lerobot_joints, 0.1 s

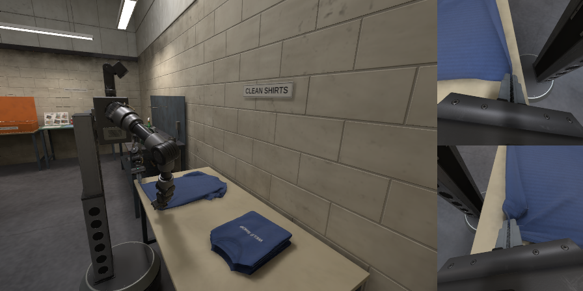R joints 51 55 -133 96 4 14 -173, 245 -282 29, -5 69 -72, 94 28 20, 3. L joints 46 46 -134 105 10 -4 -173, 196 181 27, -5 -70 -72, -94 28 -20, 3. Torso joints 938. Base. Camera 12 -1465 722, 48 85 -24, 87 -49 2
{"right_j1.pos": 51.1, "right_j2.pos": 55.2, "right_j3.pos": -133.2, "right_j4.pos": 95.8, "right_j5.pos": 4.3, "right_j6.pos": 13.7, "right_j7.pos": -173.2, "right_grip.pos": 3, "left_j1.pos": 45.8, "left_j2.pos": 46.4, "left_j3.pos": -134.0, "left_j4.pos": 104.7, "left_j5.pos": 9.8, "left_j6.pos": -3.8, "left_j7.pos": -172.6, "left_grip.pos": 3, "t1.pos": 938.4, "forward.pos": 0.0, "left.pos": 0.0, "turn_left.pos": 0.0}

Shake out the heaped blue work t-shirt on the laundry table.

{"right_j1.pos": 51.2, "right_j2.pos": 55.0, "right_j3.pos": -133.2, "right_j4.pos": 95.7, "right_j5.pos": 3.9, "right_j6.pos": 13.7, "right_j7.pos": -172.9, "right_grip.pos": 0, "left_j1.pos": 45.9, "left_j2.pos": 46.4, "left_j3.pos": -134.0, "left_j4.pos": 104.8, "left_j5.pos": 9.6, "left_j6.pos": -3.8, "left_j7.pos": -172.5, "left_grip.pos": 5, "t1.pos": 938.3, "forward.pos": -0.1, "left.pos": 0.0, "turn_left.pos": 0.0}
